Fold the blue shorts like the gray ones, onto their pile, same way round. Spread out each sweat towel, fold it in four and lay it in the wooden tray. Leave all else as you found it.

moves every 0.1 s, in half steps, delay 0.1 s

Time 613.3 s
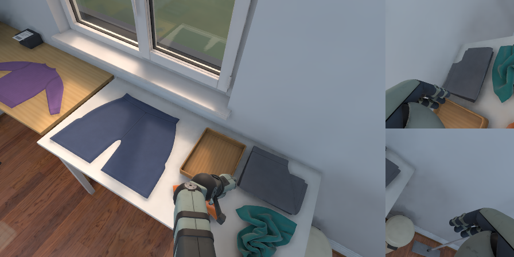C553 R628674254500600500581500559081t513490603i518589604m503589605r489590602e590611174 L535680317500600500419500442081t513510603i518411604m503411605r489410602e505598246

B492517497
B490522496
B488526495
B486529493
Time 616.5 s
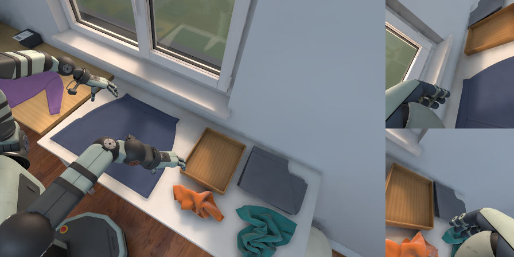C553 R485674340500600500594500535081t513490603i518589604m503589605r489590602e430611270 L413680425500600499406500466081t513510603i518411604m503411605r489410602e366598362

B480544490
B482540492
B484537492
B485533493
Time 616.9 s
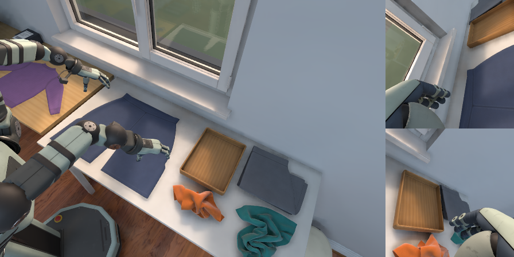C553 R472674351500600500595500532081t513490603i518589604m503589605r489590602e414611283 L402680438500600499405500468081t513510603i518411604m503411605r489410602e353598377

B487529494
B489525495
B491520496
B493515496
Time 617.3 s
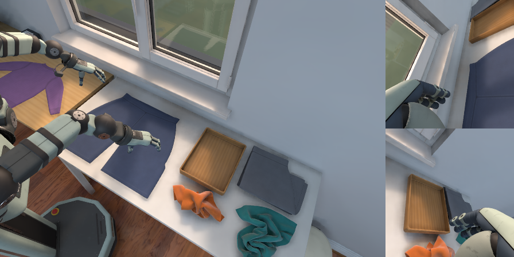C553 R463674359500600500595500531081t513490603i518589604m503589605r489590602e404611292 L395680447500600499405500470081t513510603i518411604m503411605r489410602e345598387

B495510497
B497506499
hold
B500501500
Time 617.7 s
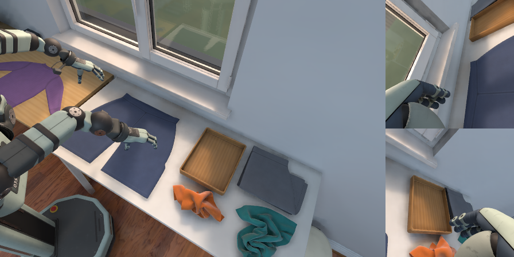C553 R461674361500600500595500530081t513490603i518589604m503589605r489590602e400611296 L393680449500600499404500471081t513510603i518411604m503411605r489410602e341598391

B499501499
B499502499
B499503499
B498504499
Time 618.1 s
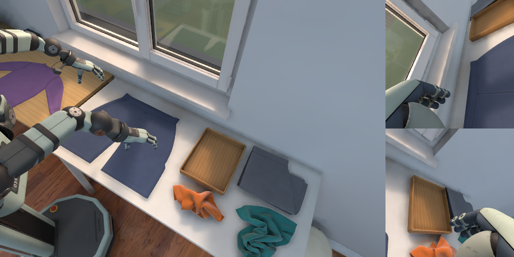C553 R461674361500600500595500530081t513490603i518589604m503589605r489590602e399611296 L393680450500600499404500471081t513510603i518411604m503411605r489410602e341598392

B497505499
B497506499
B497507499
B497507499
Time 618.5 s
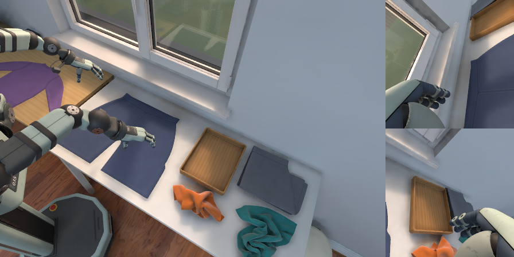C553 R459674362500600500596500530081t513490603i518589604m503589605r489590602e397611298 L391680451500600499404500471081t513510603i518411604m503411605r489410602e340598393

B497507499
B497508498
B496509498
B496509498
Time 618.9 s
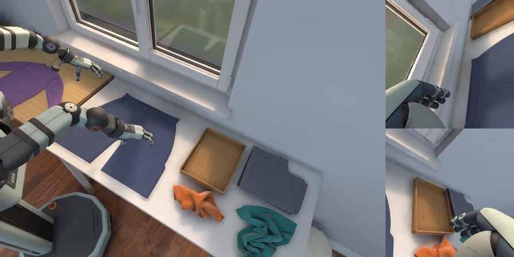C553 R457674364500600500596500529081t513490603i518589604m503589605r489590602e395611300 L390680454500600499404500472081t513510603i518411604m503411605r489410602e338598396

B496509498
B496509498
B495510498
B495510498
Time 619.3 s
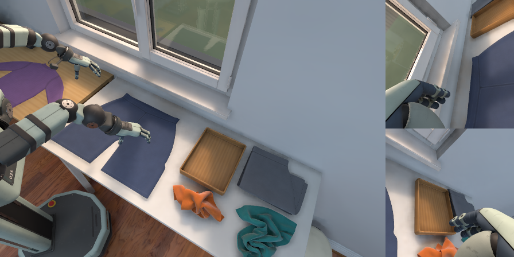C553 R454674367500600500596500529081t513490603i518589604m503589605r489590602e392611303 L387680457500600499404500472081t513510603i518411604m503411605r489410602e335598399

B495510498
B496510498
B496510498
B496509498
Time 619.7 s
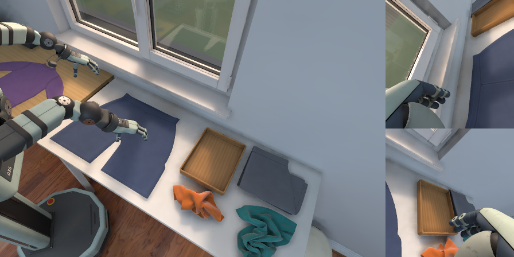C553 R451674370500600500596500528081t513490603i518589604m503589605r489590602e389611306 L385680460500600499404500473081t513510603i518411604m503411605r489410602e332598403

B495509498
B495509498
B496509498
B497508498
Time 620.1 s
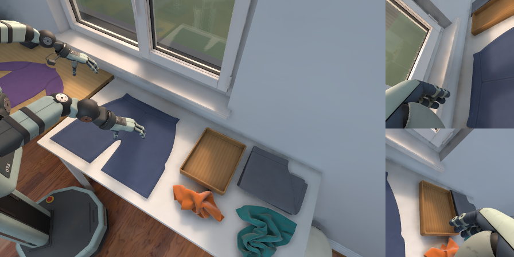C553 R448674372500600500596500527081t513490603i518589604m503589605r489590602e386611309 L383680463500600499404500473081t513510603i518411604m503411605r489410602e330598406

B497507498
B497507498
B497507499
B497506499
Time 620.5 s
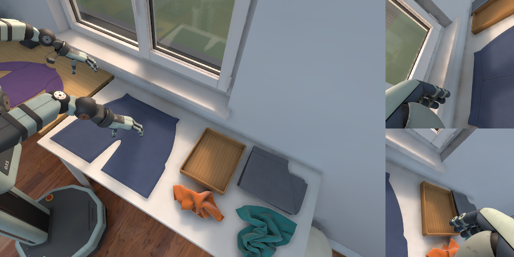C553 R446674374500600500596500527081t513490603i518589604m503589605r489590602e383611311 L382680465500600499403500474081t513510603i518411604m503411605r489410602e328598409

B497505499
B498504499
B499503499
B499502499
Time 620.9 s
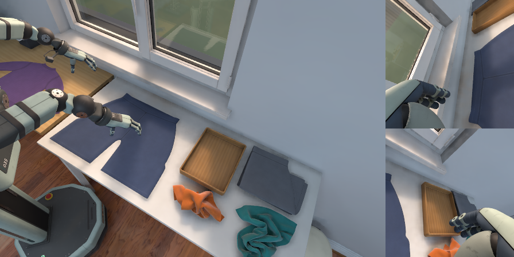C553 R445674376500600500596500527081t513490603i518589604m503589605r489590602e381611313 L380680467500600499403500474081t513510603i518411604m503411605r489410602e327598410

hold
B499501500
hold
hold
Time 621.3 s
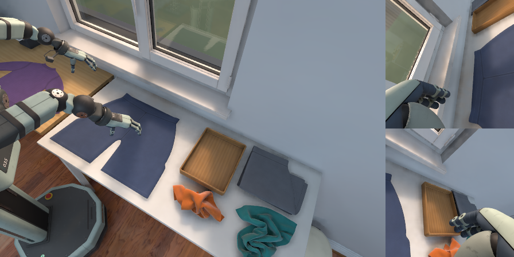C553 R444674376500600500596500527081t513490603i518589604m503589605r489590602e381611313 L380680467500600499403500474081t513510603i518411604m503411605r489410602e326598411

hold
hold
hold
hold
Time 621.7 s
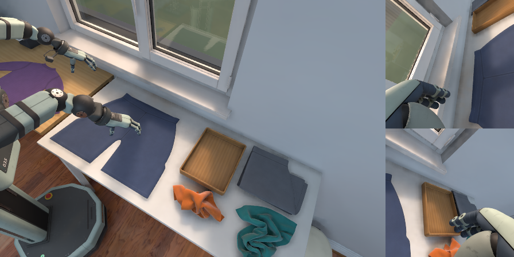C553 R444674376500600500596500527081t513490603i518589604m503589605r489590602e381611313 L380680467500600499403500474081t513510603i518411604m503411605r489410602e326598411

hold
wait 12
R487498501500494500500 L501498501500502500500
R475500506500488500500t500501500i500499500m500499500r500499500 L504498504t500499500i500501500m500501500r500502500e518504507
R463500511500480500500t500505501i500497501 L507500507500504500500t500495501i500503501e524508510
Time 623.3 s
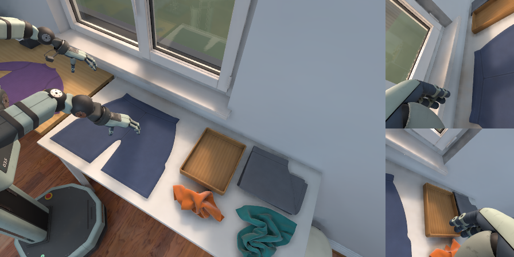C553 R443674376500600500596500529081t513490603i518589604m503589605r489590602e381611313 L380680467500600499403500475081t513510603i518411604m503411605r489410602e326598411

R453502516500474500500t500501500i500499500 L510502510500506500500t500499500i500501500r500501500e524510516
R445504518500470500500t500501500i500499500m500498500r500498500 L514502514500508500500t500499500i500501500m500502500r500501500e525510523
R438506523500466500500t500500501i500499500m500497500r500497500 L514504517501508499500t500500501i500501500m500503500r500502500e525510525
R438508523501466501500 L514508517501508499500e525512525
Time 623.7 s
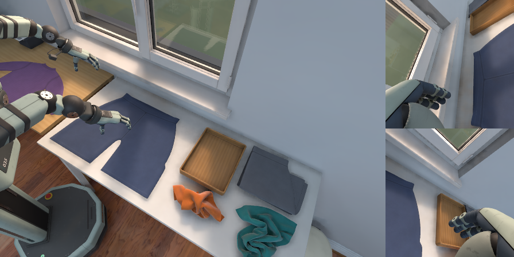C553 R433675380500600499588500548081t513492604i518587605m503588605r490588602e379609309 L383680470500600499402500480081t513508604i518413605m503412605r490412602e331600414

R436512521501464501500t500502501i500498501r500499500 L516510516500508500500t500498501i500502501e524514527
R438514520500464500500m500498500r500498500 L517510514500508500500m500502500r500502500e520514528
R439516521500466500500t500502500i500497500 L517510514500508500500t500498500i500503500
R438518523501466501500t500503501i500498501m500499500r500498500 L516512516500508500500t500497500i500502500m500501500r500503500
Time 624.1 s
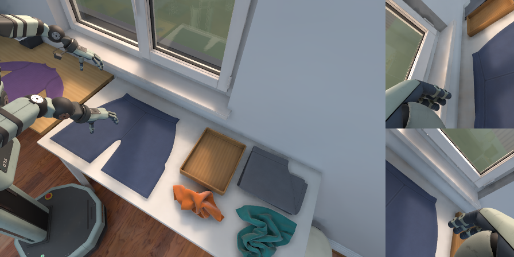C553 R419678385500600499572500569079t513494605i518585606m503585605r490585602e379608305 L387683474500600499401500486079t513506605i518415606m503415605r490414602e335603420

R438522523501464501500t500513502i500493501m500497500r500497500 L517514514500508500500t500488502i500506501m500503500r500503500
R439524521500466500500t500502500i500498500 L516518513501508499500t500498500i500501500
R441524520500466500500t500508501i500495500m500497500r500497500 L517518514501508499500t500493501i500505501m500503500r500503500
R438526520500464500500t500494498i500508498r500499500 L517520514500508500500t500504499i500498499r500501500
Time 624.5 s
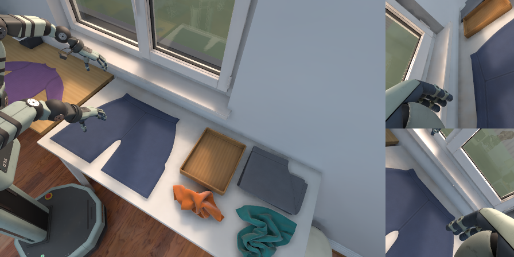C553 R406683391500600499552500585067t513501606i517578607m503582605r490582602e380609304 L391686478500600499400500492068t513500606i518419606m503417605r490417602e338606426

R441528520501466501500t500498499i500506498m500497500r500498500 L516522513500508500500t500501499i500501499m500503500r500503500
R441532520501466501500t500498499i500505498r500498500 L516524513500508500500t500494500i500503500m500503500r500502500
R441532520500466500500t500502499m500497500r500497500 L518524513501508499500t500502499i500500499m500501500
R441532520500466500500t500502500i500497499 L518524513501508499500t500500499i500501500m500502500r500502500
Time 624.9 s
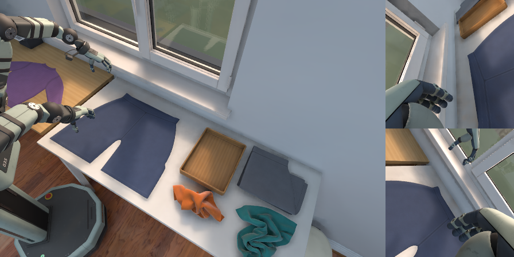C553 R394690395500600500528500596069t513499605i517582606m503580605r490580602e382611307 L395692482500600499400500498064t513498605i518422606m503420605r490420602e341610433

R441534520500466500500t500502500i500496500m500497500r500497500 L517526511500508500500t500495500i500504500m500503500r500503500
R441536520500464500500i500496500r500498500 L517530511500508500500t500499500i500502500m500501500r500501500
R441536520501464501500t500509500i500497501m500497500r500497500 L517530511500508500500t500496500i500503500m500501500r500503500
R441538520501466501500t501521499i500491501m500495500 L517530511501508499500t500490500i500506500m500504500r500502500
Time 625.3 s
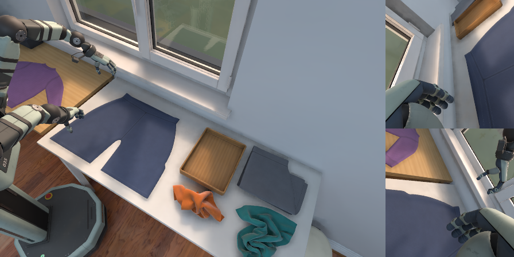C553 R381698400500600499502501600064t513501605i517578605m503577605r490577602e384614313 L399698485500600499400500504060t513496605i518424605m504422605r490422602e344615439

R442538518500466500500t500501500i500498500m500498500r500498500e517528540 L517532511501508499500t500499500i500502500m500503500r500503500
R442540518500466500500t500496500i500499499m500499500 L517534511501508501500t500497500i500503500
R442542521500466500500t499492500i500500499m500499500r500498500 L518534513501508501500t500503500i500499500m500501500r500502500
R443542520500466500500 L518536513500508500500m500502500r500502500
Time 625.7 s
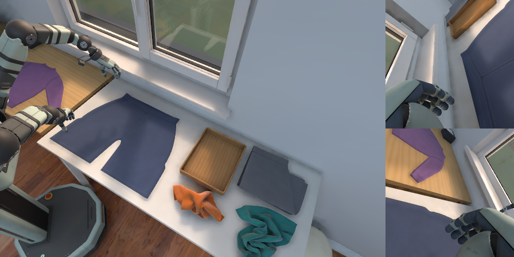C553 R368706405500600500477501597055t513507605i517574606m504574605r490575602e387619321 L403706488500600500401500510053t513492605i517427605m504425605r490425602e347622445

R441544520501464501500i500499500m500498500 L517538511500508500500t500501500i500501500
R442544518501466501500i500499500m500499500r500498500 L517538511501508499500t500499500m500501500r500502500
R442546518500466500500t500507500i500496500m500498500r500497500 L518538510501508499500t500492499i500505500m500502500r500503500
R445544518501466499500t500501500i500499500r500499500 L518540510500508500500t500499500i500502500m500503500
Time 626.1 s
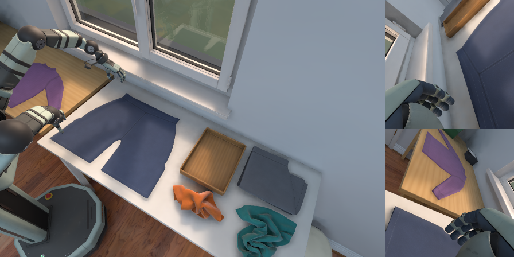C553 R356716410500600500452500588054t513506605i517573605m504572605r490573602e387626332 L407714491500600500401500516053t513493605i517428605m504427605r490427602e350630451

R446542517501468499500t500504500i500498500r500498500 L516540510500508500500t500491499i500506500m500504500
R465526510500480500500t500499500m500499500e513546527 L508524506t500503500i500499500m500502500
R487508501e540554500 Li500499500
Re545556489
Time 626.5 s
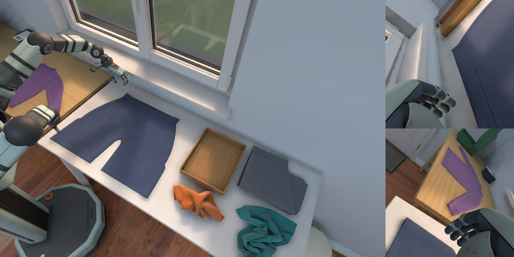C553 R347724414500600500437500577049t513509605i517571605m504571605r490571602e387633342 L410721494500600499402500520044t513488604i517432605m504430605r490429602e352639456

R500498494e538556490
Re533562496
R497500500m500499500e528560497 Lt500499500i500501500m500501500
R483518506500490500500t500501500i500499500r500498500e511556514 L504518501500502500500t500497500r500502500
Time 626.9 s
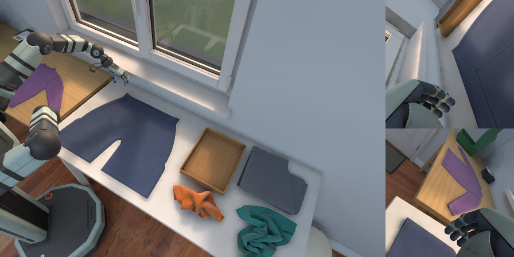C553 R347723413500600500437500578049t513509605i517570605m504571605r490571602e396646339 L410721493500600500402500520049t513492604i517430605m504430605r490429602e352638456

R460540511500478500500t500509499i500495500m500497500r500496500 L514542506500506500500t500499500r499500500
R449556517500472500500t500501500i500498500m500498500r500498500 L517562508500506500500t500497500i500503500m500503500r500503500
R452562517500474500500t500504500i500497500m500498500r500497500 L516570510501506499500t500492500i500505500r500503500
R460554511500478500500t501511498i500492499m500495499 L511562506501506499500t499500500i500501500m500501500r500501500
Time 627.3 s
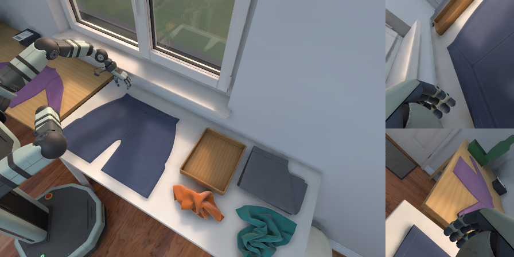C553 R339733416500600500425500567043t513513604i517567605m504568605r490568602e394656346 L413731495500600500403500524045t513489604i517432605m504432605r489431602e353647459

R470540507501486499500t500501500i500498500m500498500e487564524 L508544500t500498500i500501500m500501500r500502500
R482522501501492499500t500498500e499566510 L506524497t500502500m500501500
R493508496e501540501
Re503508500
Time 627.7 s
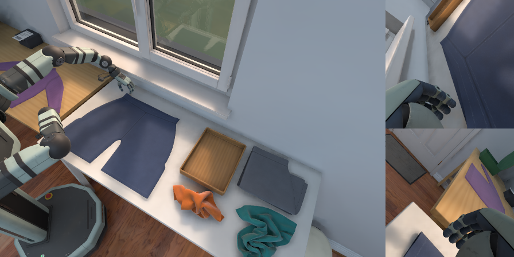C553 R334740418500600500419500559038t513515604i517565605m504566605r490566602e391667351 L416740496500600500403500526041t513487605i517434605m504433605r490433602e354658461

hold
L497498497
hold
hold
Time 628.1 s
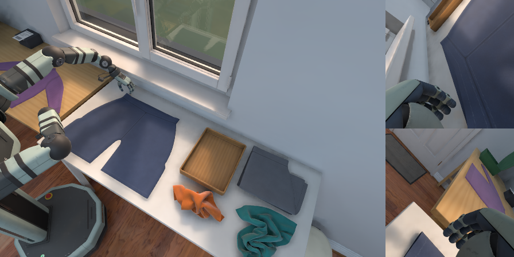C553 R334740418500600500419500559040t513513604i517565605m504566605r490566602e392668351 L415740496500600500403500526041t513488605i517434605m504434605r490433602e354658462

R499498496
hold
R497498497
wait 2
R497504497 L499502496
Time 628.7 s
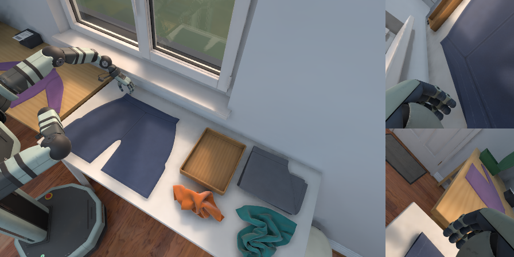C553 R334740418500600500419500559040t513513604i517565605m504566605r490566602e392668351 L415740496500600500403500526041t513488605i517434605m504434605r490433602e354658462

R499510496 L499508496
R499518496e500518503 L497516497
R497524497e499530501 L496522496
R497528497e499536501 L497528494500502500500
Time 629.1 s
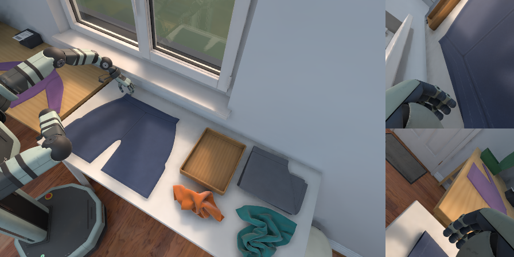C553 R334743417500600500419500559040t513513604i517565605m504566605r490566602e392670351 L415743496500600500403500526041t513488605i517434605m504434605r490433602e354660462

R497530494e499532499 L497530494
R497526494e497530500 L499526496
R496526496e496528501 L499522496
R497520497e496520501 L496518496
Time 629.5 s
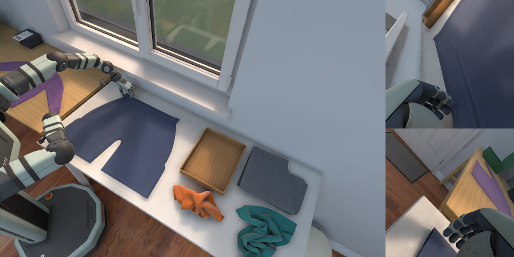C553 R333749417500600500419500559040t513513604i517565605m504566605r490566602e391677351 L415749496500600500404500527041t513488605i517434605m504434605r490433602e354665462

R497512497e497516500 L499510496
R500506497e497508503 L499504496
R500502497
hold
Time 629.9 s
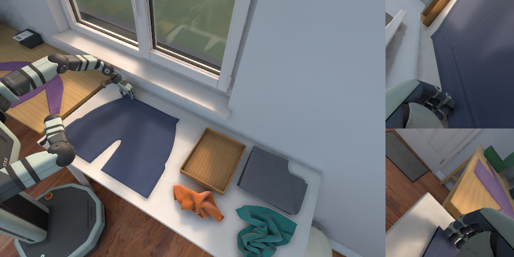C553 R334752417500600500419500559040t513513604i517565605m504566605r490566602e391680351 L415752496500600500404500527041t513488605i517434605m504434605r490433602e354668463

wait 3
L497496494
L496494493
hold
hold
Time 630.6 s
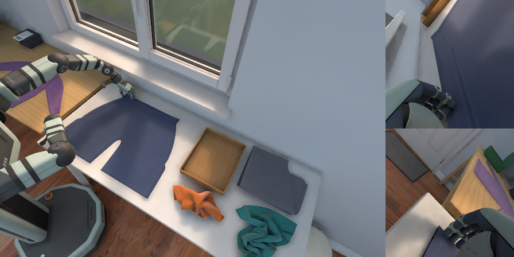C553 R333752417500600500420500559040t513513604i517565605m504566605r490566602e391680351 L415752495500600500404500527041t513488605i517434605m504434605r490433602e354667462

hold
R499502499 L499500496
R499504499 L499502496
hold
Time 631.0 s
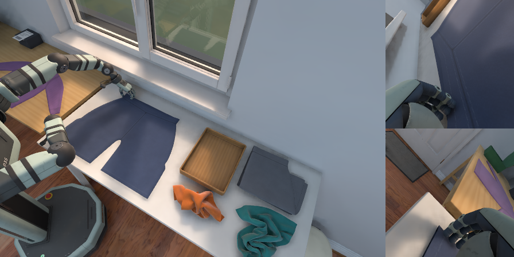C553 R333752417500600500420500559040t513513604i517565605m504566605r490566602e391680351 L415752495500600500404500527041t513488605i517434605m504434605r490433602e355667462

hold
hold
R499502496 L496500496
L496502496
R499502499
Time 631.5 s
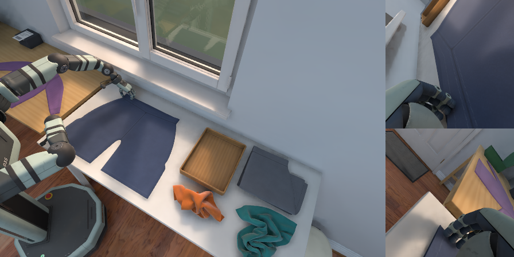C553 R333753417500600500420500559040t513513604i517565605m504566605r490566602e391680351 L415753495500600500404500527041t513488605i517434605m504434605r490433602e355668462

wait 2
Ri500501500
hold
Li500501500
L497500497m499501500
R500504497i501501500 L499502496
hold
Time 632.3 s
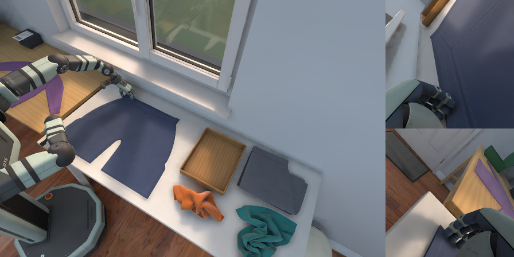C553 R333753417500600500420500559041t513513604i517566605m504566605r490566602e391680351 L415753495500600500404500527041t513488605i517434605m504434605r490433602e354668463

R500504497m499500500 L497502497
Lt500499500i501500500
hold
hold
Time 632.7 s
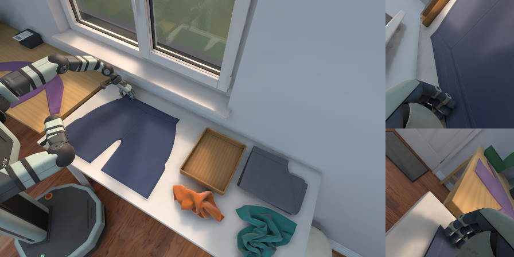C553 R333753417500600500420500559041t513513604i518566605m503566605r490566602e391681351 L415753495500600500404500527040t513487605i518434605m503434605r490433602e354669463

Rt500501500i499500500r500497500 L500500497i500501500r500503500
R503504494t501512498i500494499m500497499r500494500 L501500496t501488498i500507499m500503499r500507500
Rt502528493i499485497m501492498 L501502496t502472493i499515497m501508498
R506504494t505541484i499476494m501487497 L503502494t504459483i499524493m501513496r500505500
Rt505538482i499477493m501486497r500496500 L501500496t504463481i499524492m501514496r500504500
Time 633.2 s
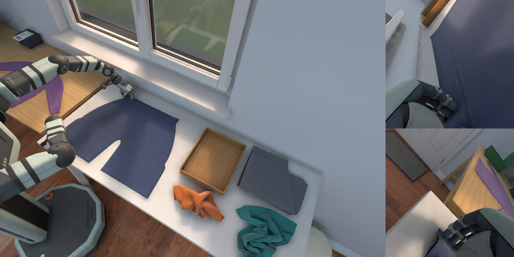C553 R334753417500600500419500559019t513528602i517557604m503561604r490561602e391680351 L416753495500600500404500527018t514472602i517443604m503439604r490440602e355669462

R503500494t503524487i500483494m500488497r500494500 L501498496t503479489i500516494m500512497r500506500
Rt502513494i500486496m500493499r500492500 L503496494t498523509i501491504m499496504r500501500
R503500494t501508497i501488497m500496500r500493500 L503496494t498521509i501492503m499493504r500501500
Rt500504499i500490498m500497501r500494500 L504496496i501494503m500494504r500501500
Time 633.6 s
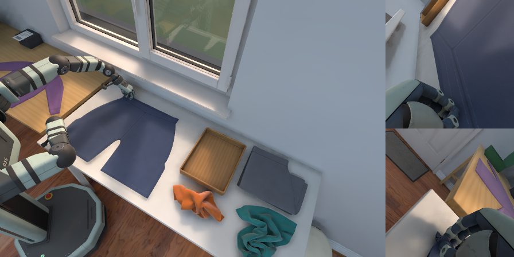C553 R335753416500600500420500559000t514541598i517552604m504551602r490554602e392681350 L417753495500600500404500527000t514462599i517449603m503448603r490444602e355670462

R504502493t500502500i500491498r500495500 L504498496t499507502m500500501
R504502493t500500501i500493498m500498500 L503500494t500498500m500499500r500505500
R504502493t500502500i500492498m500498500r500497500 L503500494t501487497i500504499m500502499r500505500
R504502493t500506498i500490497m500497499 L503500494t503475490i499511496m500505498
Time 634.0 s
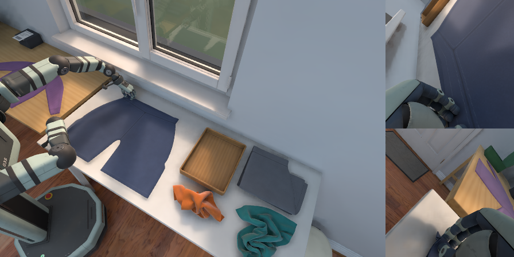C553 R335753415500600500420500559000t514539600i517551604m503550604r490549602e392680349 L418753494500600500404500527014t513473604i518447605m503446604r490446602e355670462

R504502493t501510496i499488496m500495499 L503500494t505466481i499518492m500510496
R506504494t503521488i499481492m500492497r500498500 L503500494t505470480i499519491m500510496r500502500
Rm500492497 L503498494t504478484m500508497
R503504494r500498500 Lt505480486r500502500
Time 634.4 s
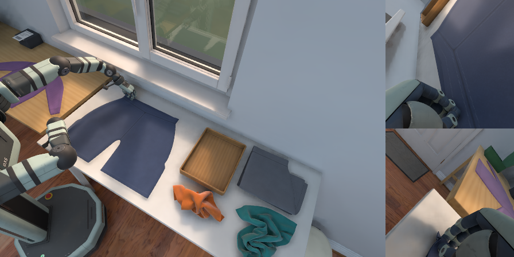C553 R336753415500600500419500559000t514540600i517551605m503549604r490548603e393680348 L419753494500600500404500527000t513454597i518452603m503454602r490450602e355671462

Rt502518490i500482493r500498499 Lt500516507i499496502m500496503r500501500
Rt502515493i500484494m501494498 Lt500513507i499496502m501495503
R501504496t502518490i498482492m501493497r500498500 Lt502501502i499502500m501499502r500502500
Rt502527481i495477488m501490495r500498500e497510503 Lt500508504i500497502m500498502r500501500
